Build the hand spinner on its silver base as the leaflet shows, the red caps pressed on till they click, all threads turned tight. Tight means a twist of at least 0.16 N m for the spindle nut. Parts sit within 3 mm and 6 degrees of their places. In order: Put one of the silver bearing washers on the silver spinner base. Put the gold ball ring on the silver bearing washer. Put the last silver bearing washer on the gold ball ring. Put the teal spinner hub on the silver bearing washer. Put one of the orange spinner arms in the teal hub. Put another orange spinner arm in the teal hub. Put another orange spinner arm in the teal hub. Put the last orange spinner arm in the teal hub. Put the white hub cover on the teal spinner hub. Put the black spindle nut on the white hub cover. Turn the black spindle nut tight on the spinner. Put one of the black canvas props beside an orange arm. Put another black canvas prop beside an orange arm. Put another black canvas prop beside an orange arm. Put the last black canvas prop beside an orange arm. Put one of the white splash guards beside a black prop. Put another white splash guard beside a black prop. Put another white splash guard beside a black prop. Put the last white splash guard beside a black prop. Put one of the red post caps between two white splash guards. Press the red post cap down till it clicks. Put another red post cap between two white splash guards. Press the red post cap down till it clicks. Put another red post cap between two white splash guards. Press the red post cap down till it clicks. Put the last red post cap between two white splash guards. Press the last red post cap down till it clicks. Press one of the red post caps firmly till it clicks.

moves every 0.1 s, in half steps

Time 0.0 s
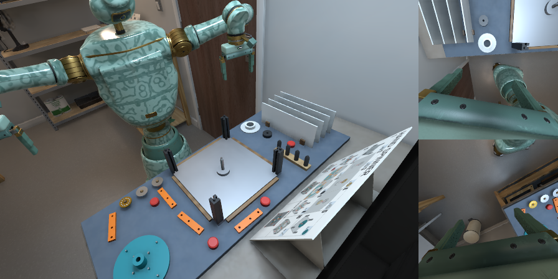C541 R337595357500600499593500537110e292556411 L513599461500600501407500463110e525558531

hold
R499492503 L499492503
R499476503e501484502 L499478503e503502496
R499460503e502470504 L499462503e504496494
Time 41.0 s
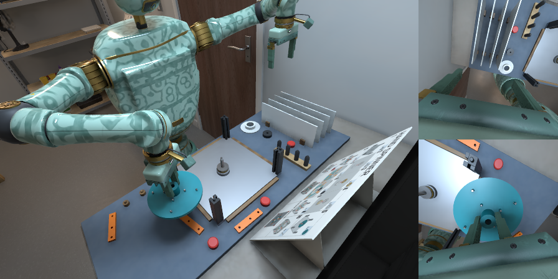C541 R458621342501600499477499403030e386555342 L555590459499600501422500437110e548556527

R577498600502456499500e585494510
R577498600500456500500
R576498597500456500500
R576498597502456499500
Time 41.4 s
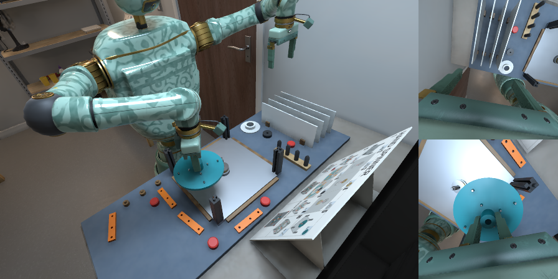C541 R474621363500600499510499400030e405554346 L556590459499600501422500437110e548556527

R574502593502458499500
R566508586499462498500
R552522566499470498500
R530540539501482497500
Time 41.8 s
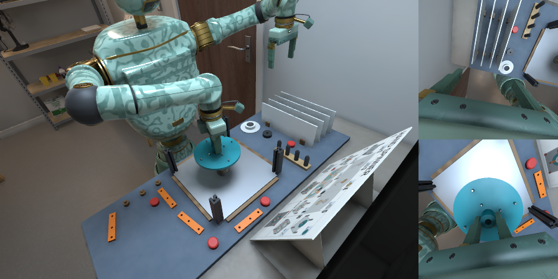C541 R488623380501600499536499407030e422555353 L556590459499600501422500437110e548556527

R512546516502492499500
R502534504
R500516500
R500506500
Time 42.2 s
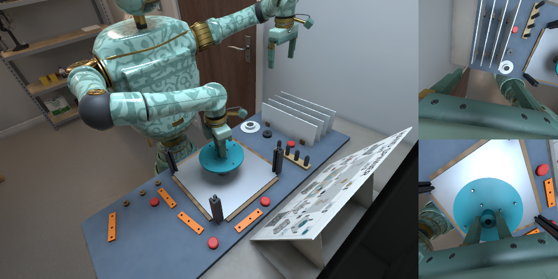C541 R490631383501600500540499408030e425560354 L556590459499600501422500437110e548556527

hold
hold
R497498499
hold
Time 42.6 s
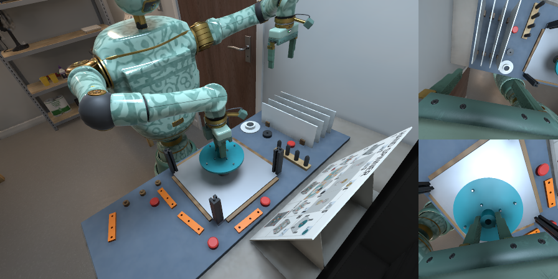C541 R490631382501600500540499408030e425560354 L556590459499600501422500437110e548556527

hold
hold
R498502501
R498508501
R498512501
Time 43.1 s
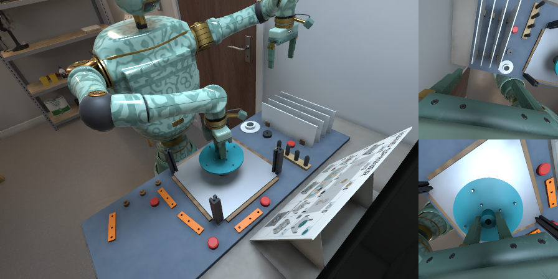C541 R490632382501600500540499408030e425561354 L556590459499600501422500437110e548556527

R498514501
R498512501
R498510501
R500512500
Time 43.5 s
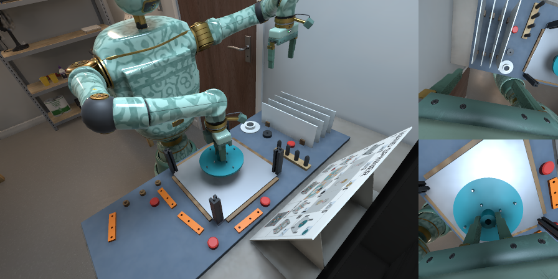C541 R490635382501600500540499408030e425562354 L556590459499600501422500437110e548556527

R500518500
R498528501
R498534501
R498530501
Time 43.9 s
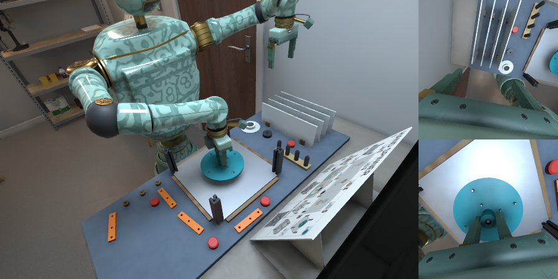C541 R490642382501600500540499408030e426566354 L556590459499600501422500437110e548556527

R498522501
R498512501
hold
hold
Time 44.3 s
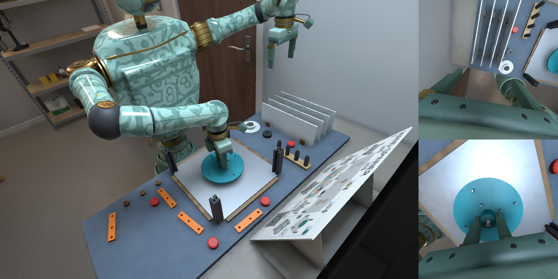C541 R490644382501600500540499408030e426568355 L556590459499600501422500437110e548556527

R498500501500500500510
hold
hold
hold
R500490500
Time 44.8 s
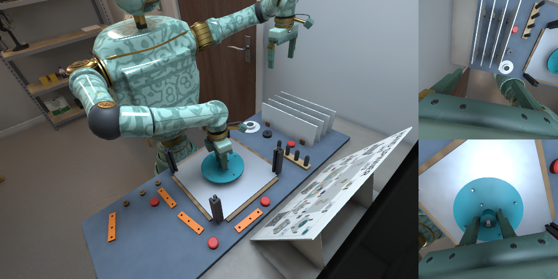C541 R490644382501600500540499408040e426568355 L555590459499600501422500437110e548556527

R497474499
R481448489
R455422471
R427404451500502500500
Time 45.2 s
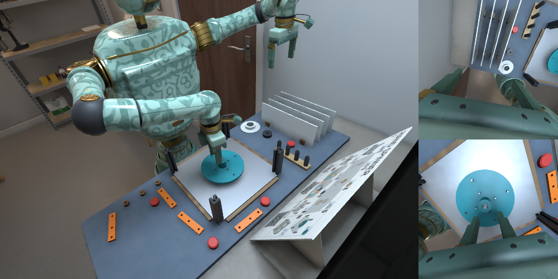C541 R484632378501600499540499408040e420561351 L556590459499600501422500437110e548556527

R405400437500504500500
R394416432
R387444428501504502500
R387470428501504502500
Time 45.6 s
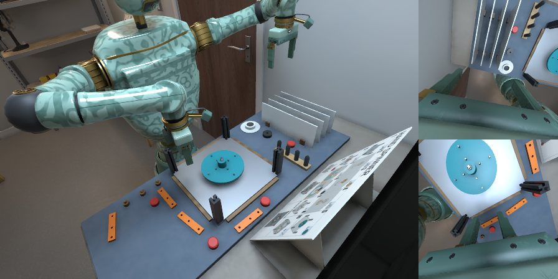C541 R462617363502600499537499407040e395550344 L555590459499600501422500437110e548556527

R389488427501504502500
R389496427499504503500
R387500428499504503500
R387500428
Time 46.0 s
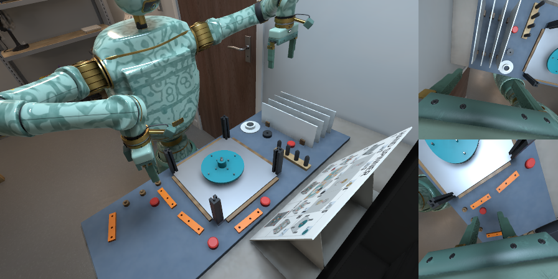C541 R439616348502600499535498406040e369551344 L555590459499600501422500437110e548556527

R389500427501504502500
R393500430
R399502433499504503500
R419500448
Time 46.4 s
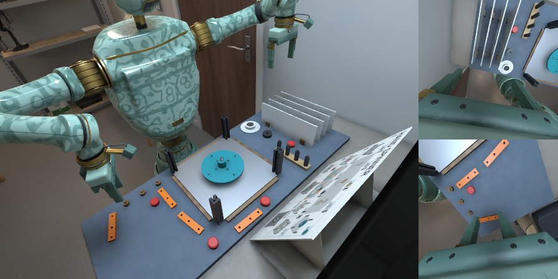C541 R417616334501600499532499405040e348554350 L555590459499600501422500437110e548556527

R450500466
R476500483
R490500494
hold
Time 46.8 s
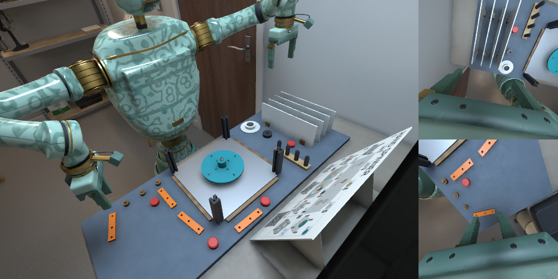C541 R413616330501600499532499405040e343556353 L556590459499600501422500437110e548556527

hold
hold
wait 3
Re500504500 Le502504499
Re500506500 Le501508497
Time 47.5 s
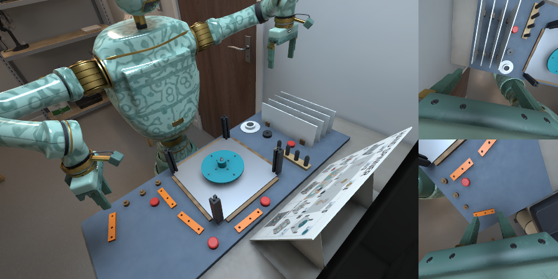C541 R413616330500600499532499405040e343556353 L555590459499600501422500437110e548556527

Re498510501 Le501510497
hold
Re499512498 Le503510496
Re499514498 L498496501e503512496
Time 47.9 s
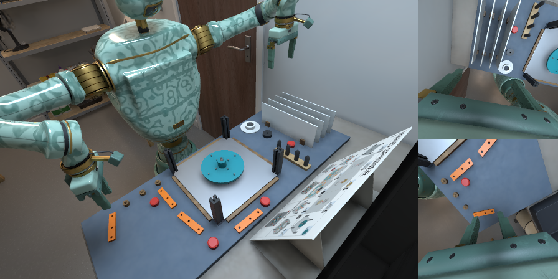C541 R413616330500600499532499405040e343558353 L555590459499600501422500437110e548558527

Re499516498 Le503514496
Re499514498 Le503512496
Re499514498 Le503512496
Re499514498 Le499504498
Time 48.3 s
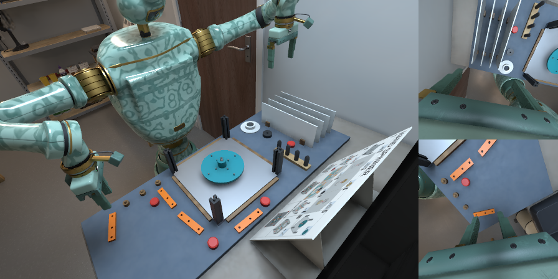C541 R413616330500600499532499405040e343561352 L555590459499600501422500437110e549561526

Re499514498 Le496496502
Re499514498 Le495492503
hold
Re501510497 Le495490503
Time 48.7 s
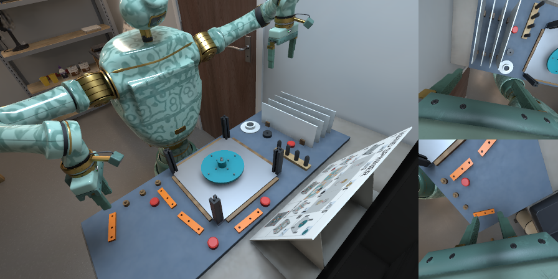C541 R413616330500600499532499405040e343564352 L556590459499600501422500437110e548560526

Re501510497 L498500501e493488503
Le494492505
hold
hold
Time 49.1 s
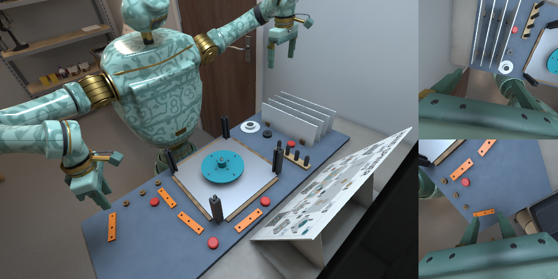C541 R413616330500600499532499405040e343565352 L555590459499600501422500437110e547558527

hold
hold
hold
R504500503500494500495
R509500509500482500500
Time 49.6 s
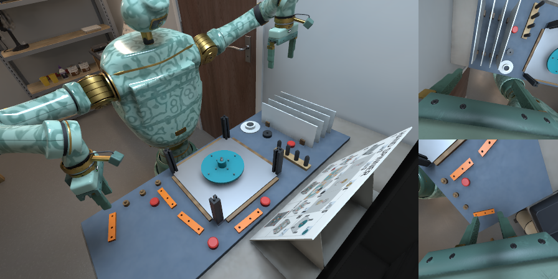C541 R413616331500600499534499406035e343565352 L555590459499600501422500437110e547558527

R520500519500460500500
R530500525500440500500
R539498530500426500500
R541498534500422500500
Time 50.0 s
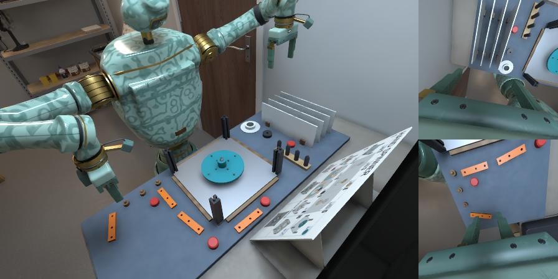C541 R419616335500600499567499426035e347563350 L555590459499600501422500437110e547558526

R542502535500420500500
R540512536500420500500
R542536535502418499500
R541560534502418499500
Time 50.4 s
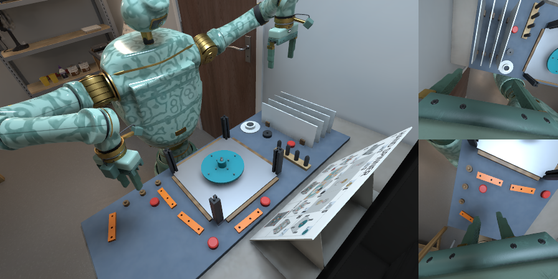C541 R428619343500600499597499476035e355561346 L555590459499600501422500437110e547558526

R541580534500418500500
R541590534500420500500
R541594534500420500500e563522478
R538592533502424499500e562522481
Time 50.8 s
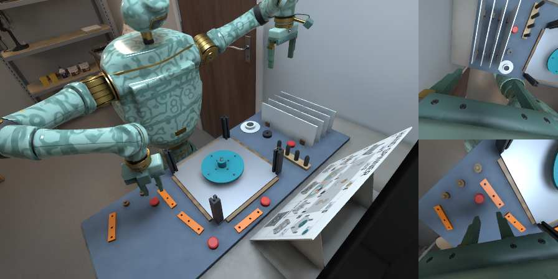C541 R437638350500600499594501535035e367565342 L555590459499600501422500437110e547558526

R530582525501440497500
R522568518499458498500
R509544509499478498500
R504522503500492500500
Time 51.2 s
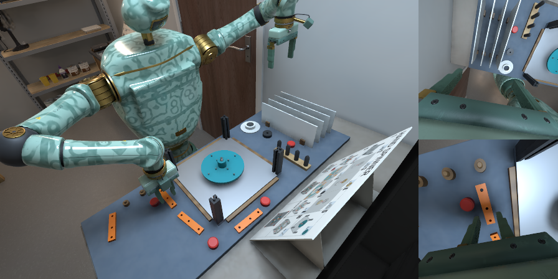C541 R442652354501600499577500564035e376570339 L555590459499600501422500437110e547558526

R500508500500498500500
hold
hold
R498500501
hold
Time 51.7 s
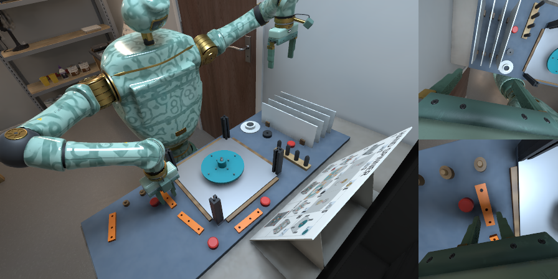C541 R442653354500600499576500565035e376570339 L555590459499600501422500437110e547558526

R500500500
hold
hold
R500504500
R500510500
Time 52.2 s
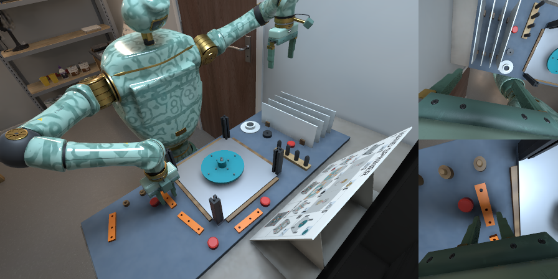C541 R442654354500600499576500565035e377571339 L555590459499600501422500437110e547558526

R498516501
R498520501
R498516501
R500510500
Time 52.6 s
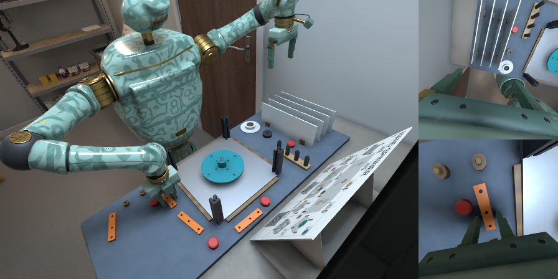C541 R442657354500600499576500565035e377573339 L555590459499600501422500437110e547558526

R500506500501498497500
hold
R498498501500500500500
hold
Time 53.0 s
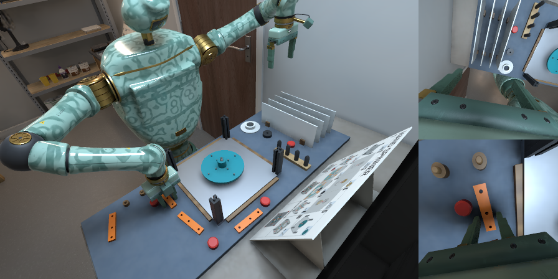C541 R442658354501600499576500565035e377573339 L555590459499600501422500437110e547558526

hold
R500500500500500500464
hold
hold
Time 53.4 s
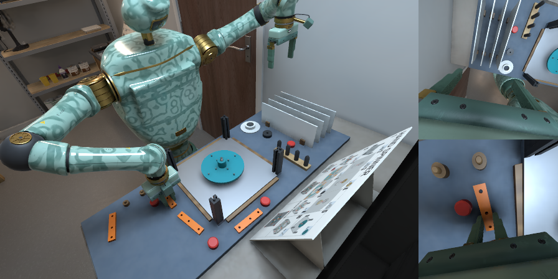C541 R442658354501600500576500565020e377573339 L555590459499600501422500437110e547558526

hold
R500496500
R501484502
R507466505500506500500
R527438518500524500500
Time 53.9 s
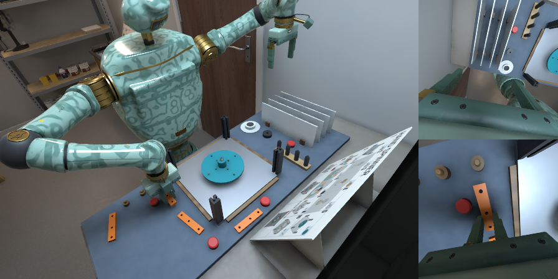C541 R443653355501600499578500562020e377572339 L555590459499600501422500437110e547558526

R554414534500544500500
R580406550500562500500 L501500502
R598414559500576500500
R607442564500584500500
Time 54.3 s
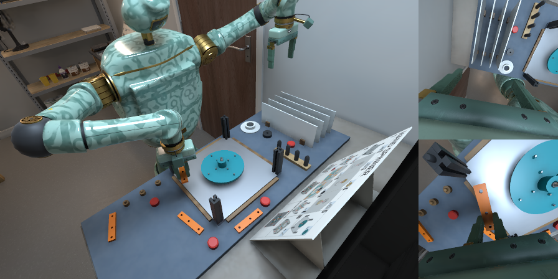C541 R460635366501600499598500519020e391564340 L556590459499600501422500437110e547558526

R607472566500586500500
R608490568501586497500
R607498566501586497500
R607500564499586498500
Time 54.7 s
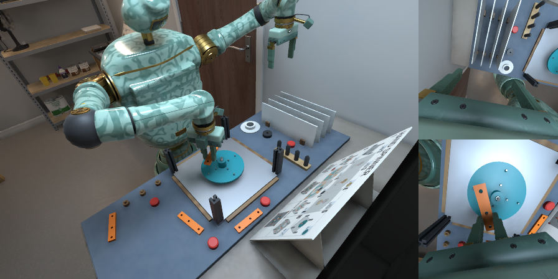C541 R483633380500600500590500457020e417566346 L556590459499600501422500437110e547558526

R601502562499582498500
R584506550498566496500
R562514537498548496500
R534534519501528497500
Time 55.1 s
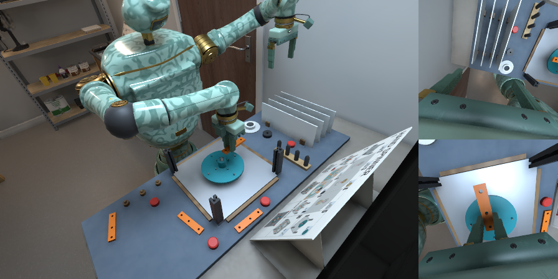C541 R499634390500600499564500423020e434570356 L556590459499600501422500437110e547558526

R512552506501512497500
R502546499
R499528498
R499512498
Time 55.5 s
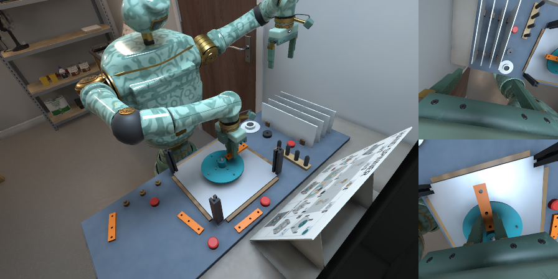C541 R500643390501600500562499421020e436576357 L556590459499600501422500437110e547558526

hold
R500502500
hold
hold
hold
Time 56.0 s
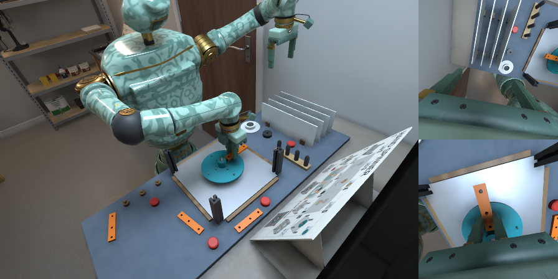C541 R500643390501600500562499421020e436576357 L556590459499600501422500437110e547558526

R496504502
R496508500
R497510499
R500508500
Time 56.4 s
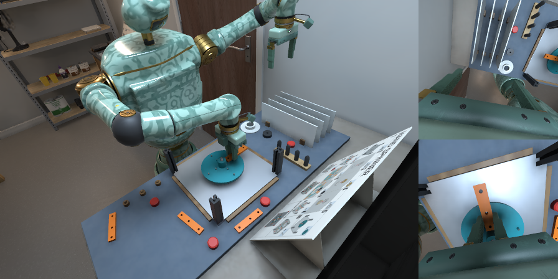C541 R500645390501600500562499421020e436577357 L556590459499600501422500437110e547558526

R500510500
R498510501
R498508501
hold
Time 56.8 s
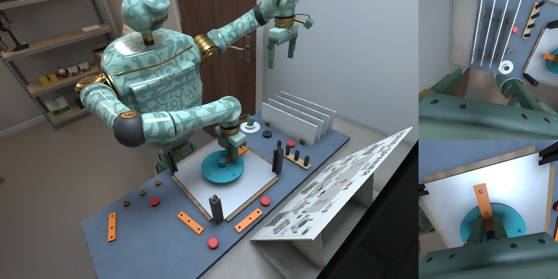C541 R500647390501600500562499421020e436578357 L556590459499600501422500437110e547558526

hold
R500500500500500500510
hold
hold
hold
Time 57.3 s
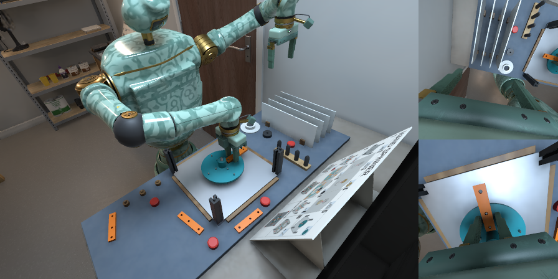C541 R500647390501600500562499421030e436578357 L556590459499600501422500437110e547558526

R497490499
R497476499
R481450489500502500500
R457422472500506500500
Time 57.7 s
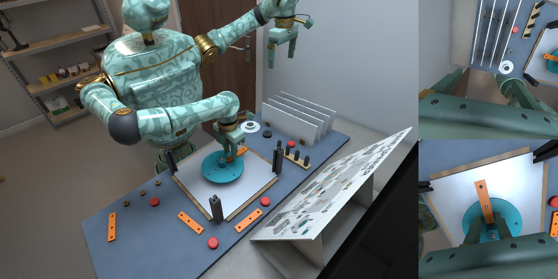C541 R497640388501600500561499421030e435575356 L556590459499600501422500437110e547558526

R430404452500508500500
R406398439500510500500
R393408430501512502500
R389430427501512502500
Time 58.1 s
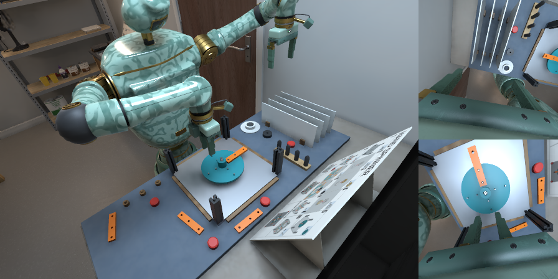C541 R478620375502600500555499416030e415562346 L555590459499600501422500437110e547558526

R392456428501512502500
R392478428499512503500
R389494427499512503500
R389500427501512502500
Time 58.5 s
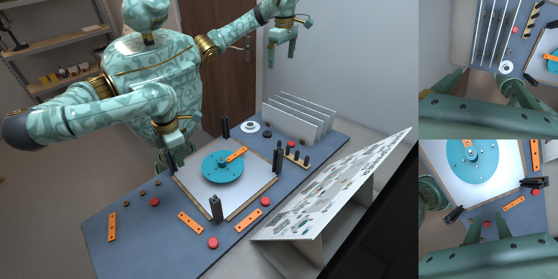C541 R455616360502600499547499412030e388559340 L556590459499600501422500437110e547559526

R389500427501512502500
R389500427499512503500
R391500426499514503500
R391500426501514502500
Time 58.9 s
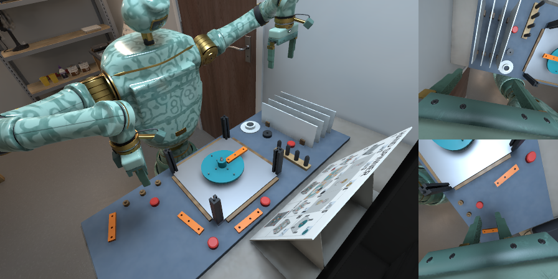C541 R433616344501600500539499408030e363563343 L555590459499600501422500437110e547559526

R394500429501512502500
R402500434498510501500
R422500449498508501500
R449500469499506503500
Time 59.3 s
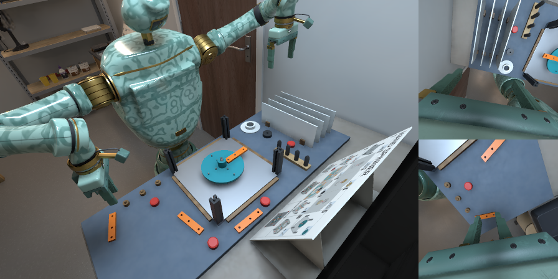C541 R415616332501600500533499405030e345567350 L555590459499600501422500437110e547559526

R477500485
hold
R497500499
hold
hold
